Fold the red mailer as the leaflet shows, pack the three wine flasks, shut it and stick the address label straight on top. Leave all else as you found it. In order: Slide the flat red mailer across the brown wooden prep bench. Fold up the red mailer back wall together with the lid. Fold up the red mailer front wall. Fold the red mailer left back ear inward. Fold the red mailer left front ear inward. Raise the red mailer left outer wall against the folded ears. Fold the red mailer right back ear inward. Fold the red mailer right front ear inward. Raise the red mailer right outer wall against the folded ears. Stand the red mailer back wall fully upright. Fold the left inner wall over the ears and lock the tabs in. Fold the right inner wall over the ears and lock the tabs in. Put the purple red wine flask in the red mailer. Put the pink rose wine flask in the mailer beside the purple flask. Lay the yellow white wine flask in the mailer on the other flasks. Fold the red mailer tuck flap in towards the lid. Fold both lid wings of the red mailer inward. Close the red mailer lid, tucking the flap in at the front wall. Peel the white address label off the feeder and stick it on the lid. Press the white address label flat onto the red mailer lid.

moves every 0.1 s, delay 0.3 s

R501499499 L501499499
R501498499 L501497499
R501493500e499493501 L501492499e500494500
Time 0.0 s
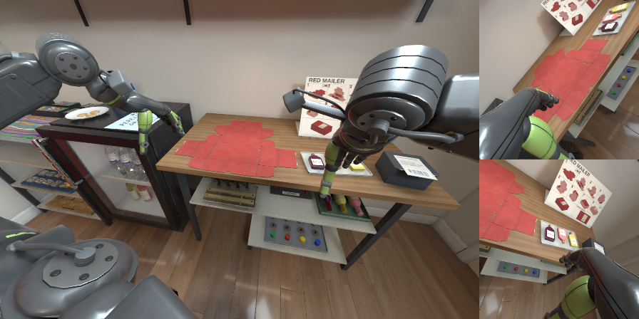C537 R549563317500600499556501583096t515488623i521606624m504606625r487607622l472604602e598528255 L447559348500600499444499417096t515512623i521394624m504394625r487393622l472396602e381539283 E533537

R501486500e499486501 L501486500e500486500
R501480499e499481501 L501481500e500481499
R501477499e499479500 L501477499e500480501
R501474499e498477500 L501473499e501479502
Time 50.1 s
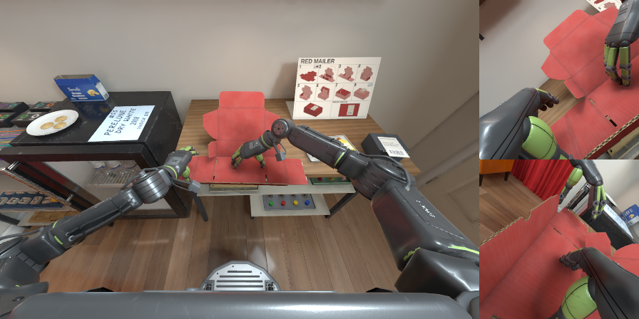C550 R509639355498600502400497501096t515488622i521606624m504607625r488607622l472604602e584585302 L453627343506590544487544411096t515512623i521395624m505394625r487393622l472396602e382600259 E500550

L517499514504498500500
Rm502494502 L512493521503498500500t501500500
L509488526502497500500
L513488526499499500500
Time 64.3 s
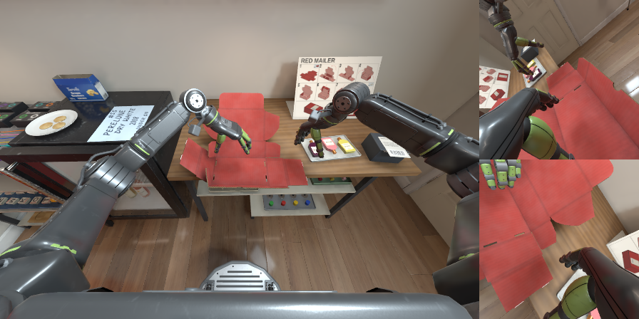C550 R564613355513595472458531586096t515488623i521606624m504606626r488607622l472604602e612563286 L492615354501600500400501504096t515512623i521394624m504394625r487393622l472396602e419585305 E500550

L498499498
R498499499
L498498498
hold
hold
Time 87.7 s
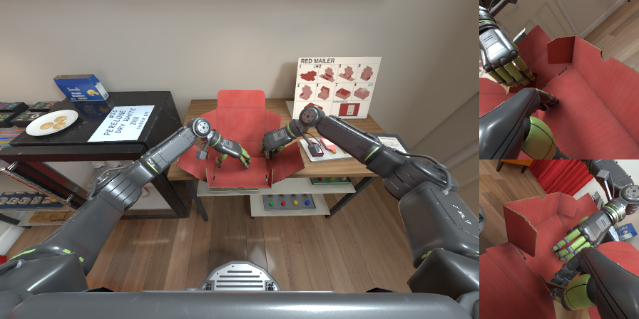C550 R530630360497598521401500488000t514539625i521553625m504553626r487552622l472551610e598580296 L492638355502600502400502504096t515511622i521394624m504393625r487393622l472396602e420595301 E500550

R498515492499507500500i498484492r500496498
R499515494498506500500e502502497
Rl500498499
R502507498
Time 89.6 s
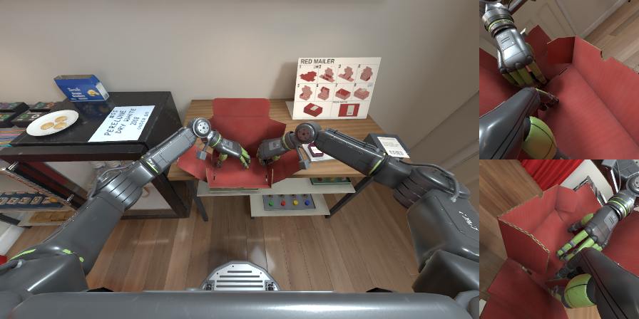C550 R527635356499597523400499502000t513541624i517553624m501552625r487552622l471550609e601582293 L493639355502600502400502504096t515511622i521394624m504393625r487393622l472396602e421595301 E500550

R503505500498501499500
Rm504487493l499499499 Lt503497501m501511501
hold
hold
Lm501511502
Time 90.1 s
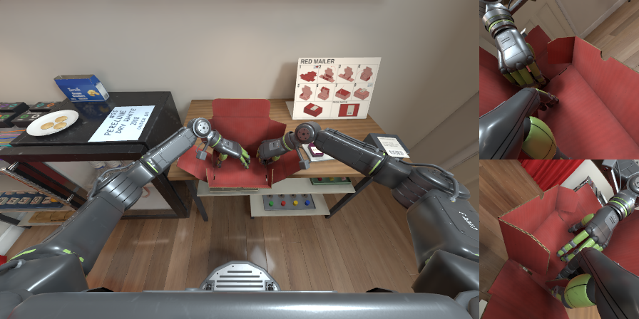C550 R527635356500597523400500502000t513541624i517553624m501552625r487551621l471550609e601582293 L493639355502600502400502504096t515511622i521394624m504393625r487393622l472396602e421595301 E500550

hold
Rr500508500l498499500
Rm503490495r501507500
Rr501511503 Lm501511503
Rr500514504l499498500
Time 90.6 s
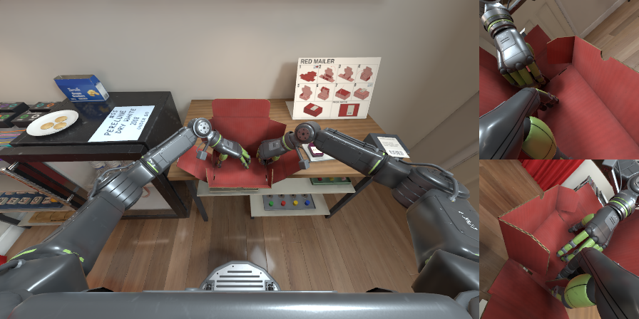C550 R527635356500597522400500501000t513541624i517553624m501552625r487553621l471550609e600582293 L493639355502600502400502504096t515512622i521394624m504394625r487393622l472396602e421595301 E500550

Ri503486494m503489495r500514503
Rr499515502
Rr499515501
Rt507533482i500485493m502491495r499515501l499498499
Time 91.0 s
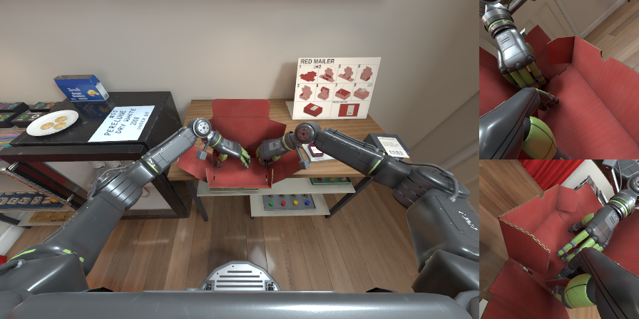C550 R527635356500597522400500502000t514541624i518554625m502552625r487569625l470550610e601582293 L493639355502600502400502504096t515511623i521394624m504394625r487393622l472396602e421595301 E500550

Rm502491496r499515500
Rt507533483r499515499
hold
hold
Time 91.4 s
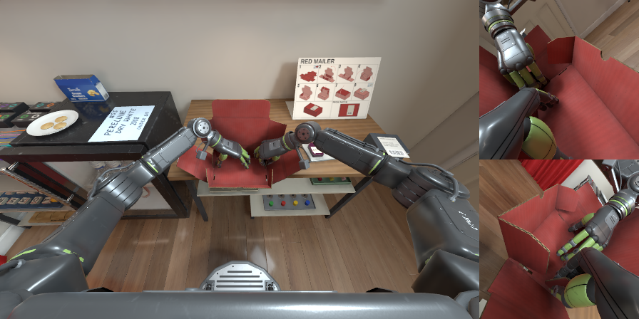C550 R527636356500597522400500502000t514542624i519554625m503553625r486589626l471551609e601582293 L493639355502600502400502504096t515511623i521394624m504394625r487393622l472396602e421595301 E500550

hold
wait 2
L495499496
L495483496t502497501
L498469497t500500501
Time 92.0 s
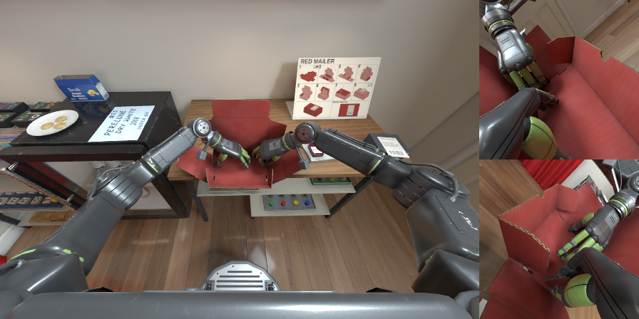C550 R527636356500597522400500502000t515542624i519555625m503554625r485599625l471551609e601582293 L493639355502600502400502504096t515511623i521394624m504394625r487393622l472396602e421595301 E500550

L500462497t498503500m500495499
L500462497m499491498
R502503498499501499500 L499463498m499491498
R501503499499503492500r499515496l499499500 L494467498500500499500t499501500
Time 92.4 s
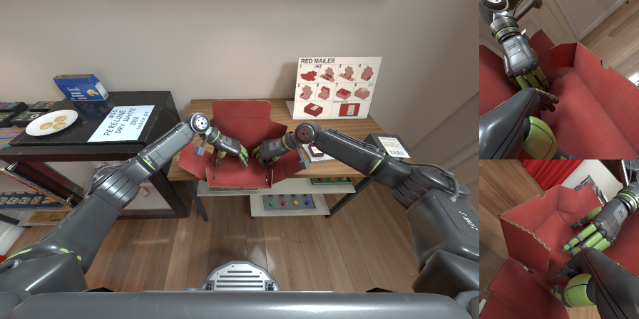C550 R528636355500598522400500502000t515543624i519555625m503554625r485599625l471550609e601581292 L491630353500600500400500504095t517510624i521394624m505404628r487393622l472396602e418591302 E500550

R499503499499504485500 L488472497
R497502499499505482500i500486494r499512495 L484474496
R498502499498505482500r499507496 L484474496
R498505499498505481500r499505497 L484474496500500499500
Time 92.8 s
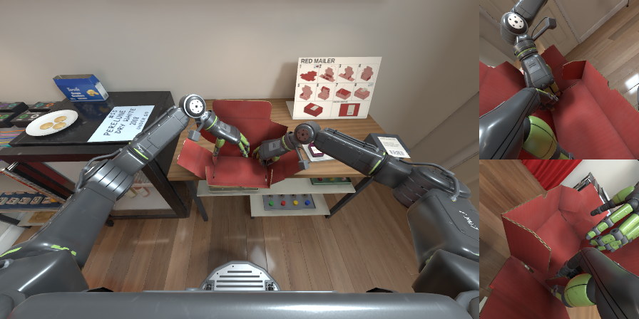C550 R528636355508597522400507504000t515543624i519555625m503554625r485607623l471550609e599579294 L489615353500600500400500504096t515512623i521394624m504394625r487393622l472396602e415586304 E500550

R499507500499505482500 L484476496499499499500
R500506503499503488500 L479486498498493496500
R503507507i501489496 L475497500497486493500
R504508510r497502500 L472503501497483492500e471508479
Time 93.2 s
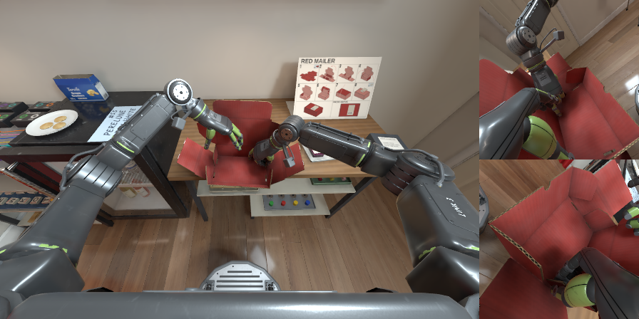C550 R527636355534592519406533510000t515542624i518555625m503553625r483617619l471549609e591575301 L483604352502600500400501503096t515512623i521394624m504394625r487393622l472396602e411581303 E500550

R504508510r495503499 L471503502497483492500
R504508510r495503499 L471502501497484492500
R504507510m501492496r497501500l497501501 L472502500497483491500
R504507510i500492497r500499501l496502501 L473503500497483491500
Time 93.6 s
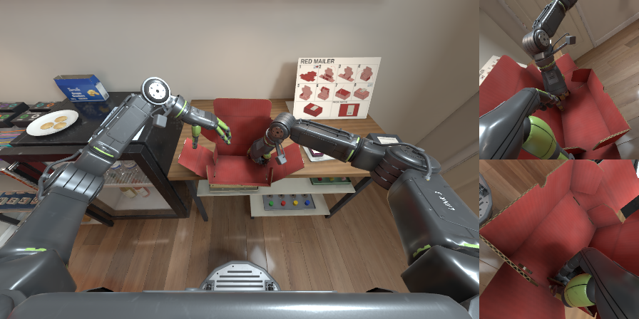C550 R527635359537591520407536511000t515542624i518556625m503554625r483618618l472548609e588575304 L472602352512599498402511483096t515512623i521394624m504394625r487393622l472396602e399584296 E500550

R504507510 L473503500497484492500
R504507510r504498500 L473502500496484492500
R504507510r506500499 L473502500496483492500
R504507510r507500499 L473503500497483492500
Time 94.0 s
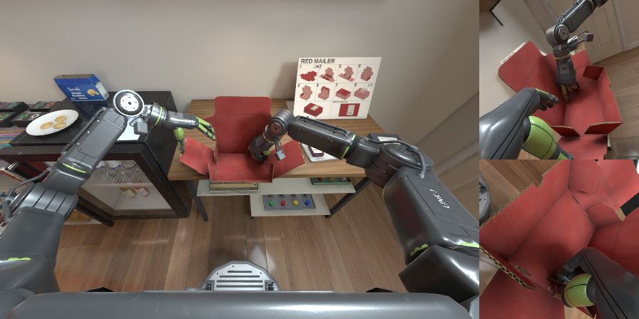C550 R527635363538590520408537511000t516543624i518557625m503554625r481620618l473549609e586575305 L460603353526597498412522458096t515512623i521394624m504394625r487393622l472396602e389587284 E500550

R504507510m501493497r506496501 L473503500497483492500
R504508510r504494502l494501500 L473502500497483492500
R504508510i501492498r501492504 L474502500497484492500
R504508510 L474504500497484492500e485491473
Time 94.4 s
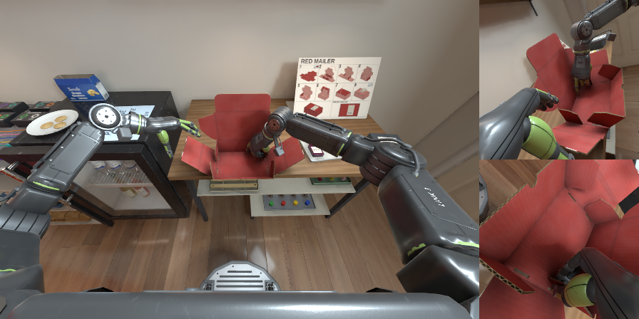C550 R527635367539590520408537512000t515543624i518557625m503554625r485620617l475549609e583575306 L448604353538593501430530435096t515512623i521394624m504394625r487393622l472396602e380588272 E500550

R504508510 L474507501497484492500
R504508510 L477518503497485493500
R504508510 L483532504497488494500
R504508511 L492542506499493497500
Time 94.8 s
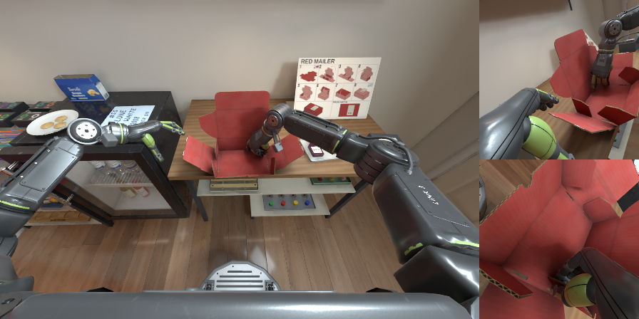C550 R527635371539590520408537512000t516543624i518558626m504555625r486618618l476549609e580575308 L436606353548587508452534419096t515512623i521394624m504394625r487393622l472396602e374585260 E500550

R504508510 L500545507
R504508506 L503529504
L503510501
hold
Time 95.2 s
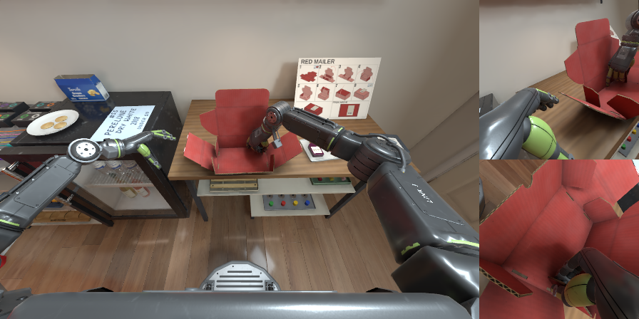C550 R527635376539590520408537512000t516544624i518558626m504555625r486617618l476549609e577574309 L430621355553584513468534412096t515512623i521394624m504394625r487393622l472396602e376591257 E500550

hold
hold
Rr495504499
Ri501492498r492505498 L501499502
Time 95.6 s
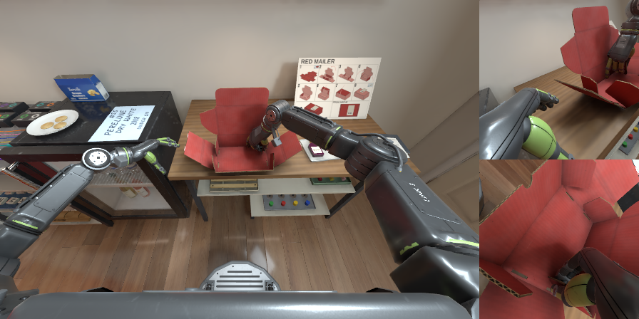C550 R527635376539590520408537512000t516544624i518558626m504555625r486615619l476549609e576574309 L431626356553584513467534412096t515512623i521394624m504394625r487393622l472396602e377593257 E500550

Rr490507497l494501500 L502499502
Rr494505497
Rr500502498
Rr505500499
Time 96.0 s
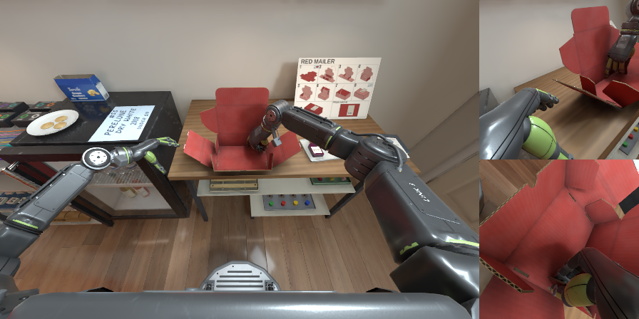C550 R527636376539590520408538512000t516544624i519558626m504555625r479620618l474549609e576574309 L431626356553584513467534412096t515512623i521394624m504394625r487393622l472396602e377593257 E500550

Rr506496502
R504507499 L508501501
R505508498498502497500r503495503 L523504502
R507508498497503495500r505492505 L531503501502499502500
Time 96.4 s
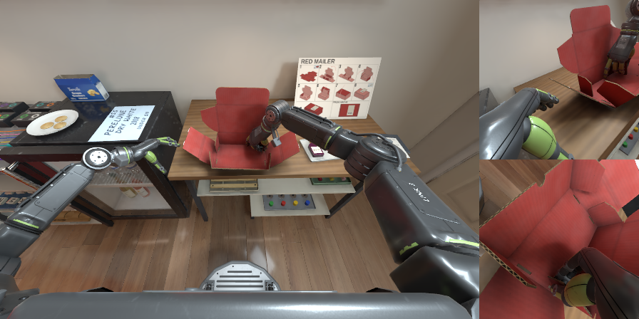C550 R527636376540590520408538512000t516544624i519559626m504555625r481621616l473549609e576574309 L431626356553584513467534412096t515512623i521394624m504394625r487393622l472396602e377593257 E500550

R508508497497503495500r505489505 L527499497505495505500e496493500
R509509496497503494500i500492498r505488506 L521494494506491505500e492490495
L520492492507491505500e501506491
Rr502494503 L521492491508491506500e514528488
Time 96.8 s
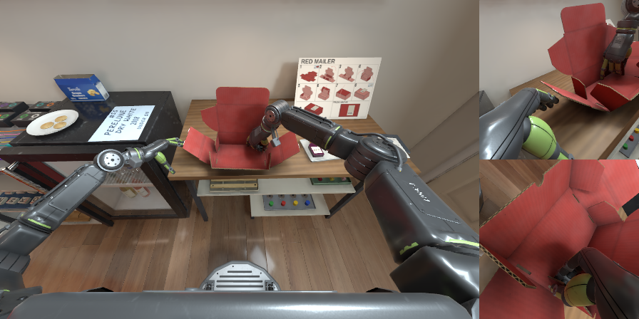C550 R527635376541589519409538514000t516544624i519559626m504556626r483622617l473550609e576574309 L441627356549585518469536412096t515512623i521394624m504394625r487393622l472396602e378593258 E500550

L520492493508489506500e523539487
Rr502495502e493498503 L521493493508487507500e532543487
Rm501492497 L523492493509486508500e541545489
L525495494508485508500
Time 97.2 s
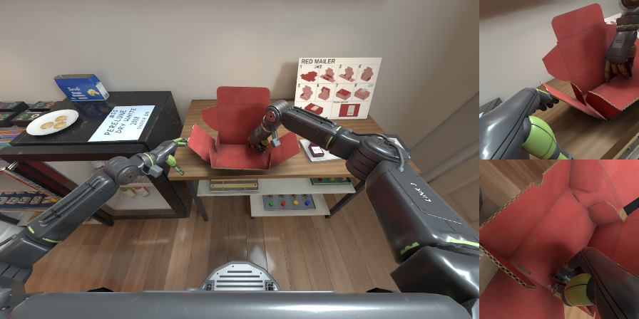C550 R528635376541589519409539515000t516545624i518560627m504557626r484620618l472550609e577574309 L450623353539586534479544413096t515512623i521394624m504394625r487393622l472396602e383602254 E500550

L528498496507484508500
L530499497506484509500
L531500497504484509500
L531500500502484508500
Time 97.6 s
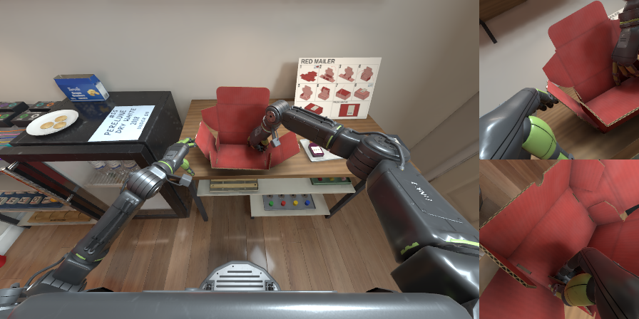C550 R528635376541589520409539515000t516545624i518560627m504557626r484620618l472550609e577573309 L460621351520584551493553416096t515512623i521394624m504394625r487393622l472396602e404622250 E500550

L530500504501484507500e553511514
L522497512499490505500e528500526
L511495519498496502500e506492533
L506495523496500500500i500499500e493488535
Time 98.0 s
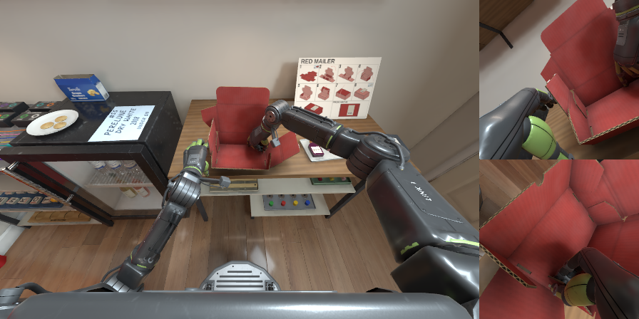C550 R527635376541589520409539515000t516545624i518560627m504557626r484620618l472550609e576573309 L471621351498582557508557418096t515512623i521394624m504394625r487393622l472396602e430631252 E500550

L505496524495504500500e489486534
L507497522495508500500e490487529
L510499518494511500500e492488523
L513500511492514500500t501498501
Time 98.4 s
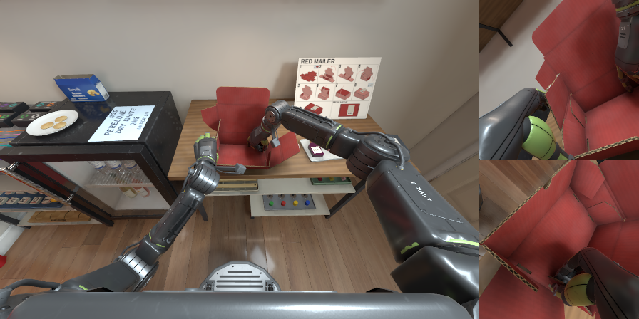C550 R528635376541589520409539515000t516545624i518560627m504557626r484620618l472550609e576573309 L475619360495585553508553415096t514513623i520395624m504394625r487393622l472396602e430626267 E500550

L515502506491516500500i503498499
Ri500492498 L516504504490516501500t502498501
Rr503496502 L516506503488514502500t502498501i504497499
L514509503486512503500t502498501i504496499
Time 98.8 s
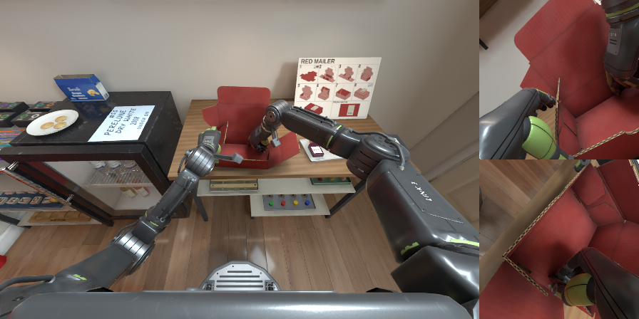C550 R528635376541589519409539515000t516545624i518560627m504557626r483619618l472550609e577573309 L480620365504590543491543410096t514513623i519396624m504394625r487393622l472396602e426621275 E500550

Rm501493498 L511511503484510503500
Rr503497502 L509515503483507504500
L507517503484504504500t501497501i499500500
L504512502490502503500t500497501i498501500
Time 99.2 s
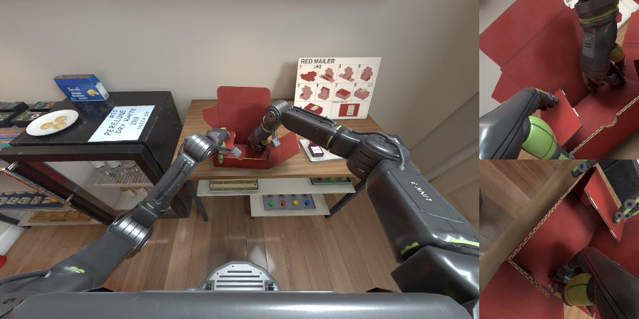C550 R528635376541589519409539515000t516545623i518560627m504557626r483619618l472550609e576573309 L485623366506597522473523407096t515513623i523393624m503393625r487393622l472396602e427616284 E500550

L501506501r500503501
Lt500495502i499501500
L500503501499499500500r500504501
Lt500494502r500505501
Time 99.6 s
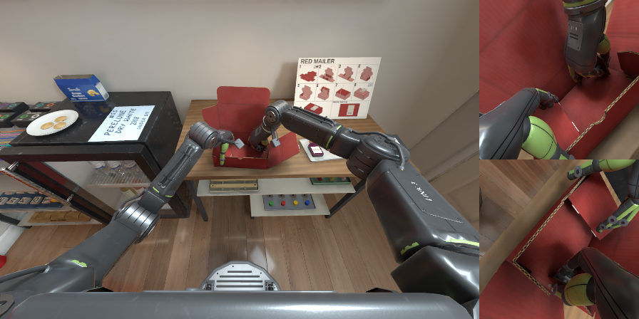C550 R528635376541589520409539515000t516546623i518561627m504558627r483620618l472550609e576573309 L487627366502600508468508406096t515515622i521394624m504394625r488390621l472396602e430612289 E500550

L499504501499501500500t500493502r500506502
R505511497 L497505500499508500500t501493502r499506502
L494505500498515501500t501493502r499506502
R505512497 L489505499498518501500
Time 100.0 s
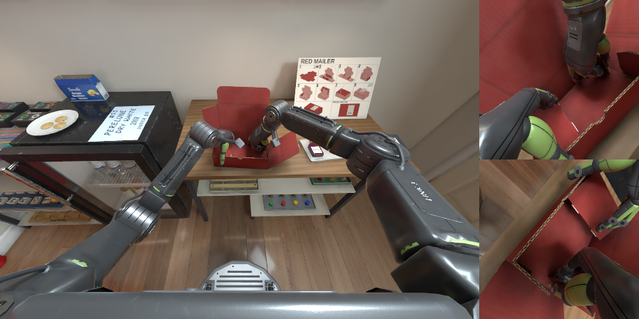C550 R528635376541589520409539515000t516546623i518561627m504558627r483620618l472550609e576573309 L487628366502600507465507406096t515513623i521394624m504394625r488392621l472396602e430612290 E500550

R505513497 L485504497498518501500t497496501
L485504498498519501500t496497501
L486503500498519501500t496499500
L486502503498519502500t495499500
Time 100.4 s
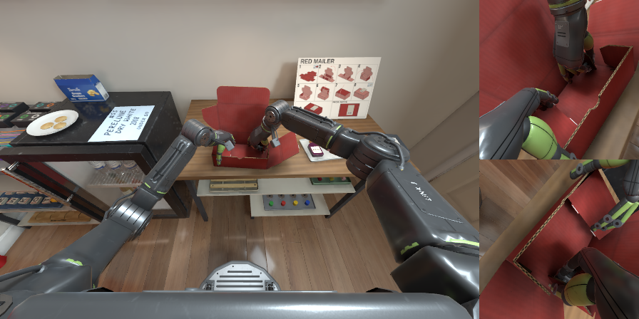C550 R527635376541589520409539515000t516546623i518561627m504558627r483619618l472550609e576573309 L484629365502600504444504417096t518509624i521394624m504394625r487393621l472396602e423610290 E500550

L487501506498519502500t495500499r500505501
L489502508498519501500
L491502509499518500500
L494501506500513500500t501503500
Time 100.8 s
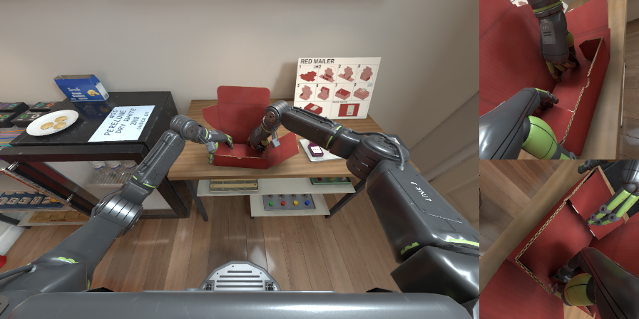C550 R528635376541589520409539516000t517546623i518561627m505558627r482619618l472550609e576573309 L479629365500600501423501437096t515509624i521394624m504394625r488393621l472396602e419605293 E500550

L497501503500506501500t502503500r499502501
Lr499501501
hold
L500500501r498500500
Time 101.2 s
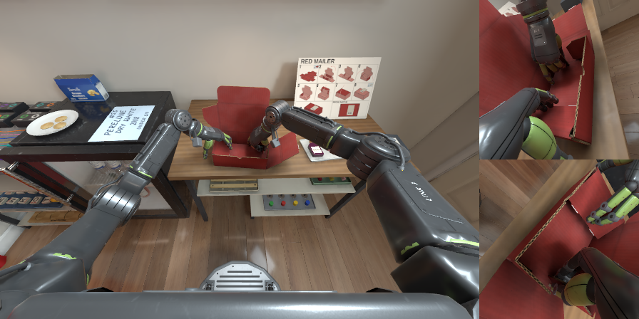C550 R528635376541589520409539516000t517546623i518561627m505558627r482619618l472550609e576573309 L476630368500600501411500453096t514512623i521394624m504394625r488396622l472396602e419602296 E500550

Lr498500500
L500501502500501500500t500495501i500508501m500505500r499499500l500503502
L500501506502507501500i500510501r499499500
L500501510505513503500t500493501i500508501m500505500r500499500l500503502
L500502510506516503500t500493500i500507500m500501500l500503502
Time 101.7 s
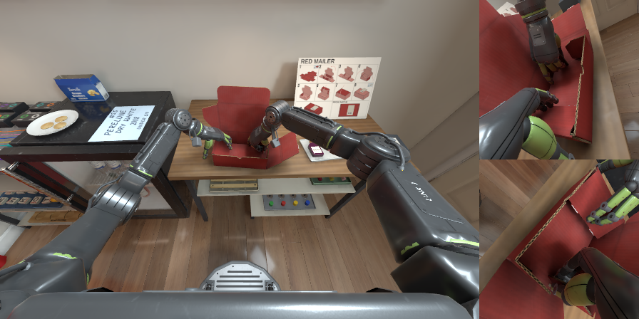C550 R528635376541589520409539516000t517546623i518561627m505558627r482619618l472550609e576573309 L476630368500600501411500454096t515511623i521397624m504395625r488394622l472397603e419601296 E500550

L499502510507516502500t500494500i500506500l500504502
L498502510508515502500t500495500i500501500m500499500l500504502
L498502509509515502500t500494500
L499503508510514502500t500494500l500503501
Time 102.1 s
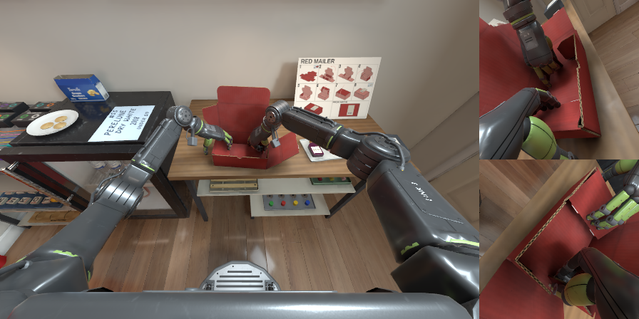C550 R528635376541589520409538516000t517546623i518561627m505558627r482619618l472550609e576573309 L476631373498600510403501475084t515502624i521407625m504398625r488393622l472402605e422598300 E500550

L499503508511513502500t500494500l500504502
L499503507512513501500t500494500l500502501
L499503506513511500500t500494500l501510502
L499504504514507500500t500495500l501508501
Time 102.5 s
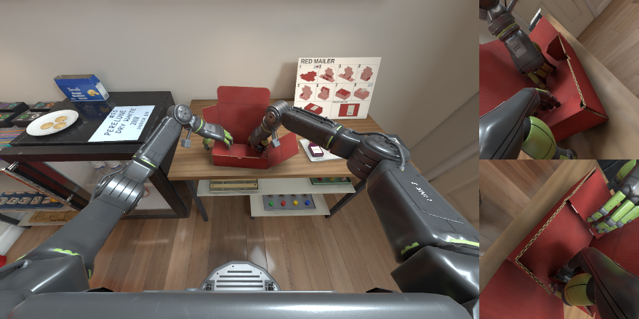C550 R528635376541589520409539516000t517546623i518561627m505558627r482619618l472550609e577573309 L475632377500596527400500500078t515494624i522405625m504398625r488393622l472407608e423597301 E500550

L500504503514503500500t500495500l500506501
L500504502513501500500t500496500l500505500
L500504502511500499500t500496500l500505500
L500504502509500499500
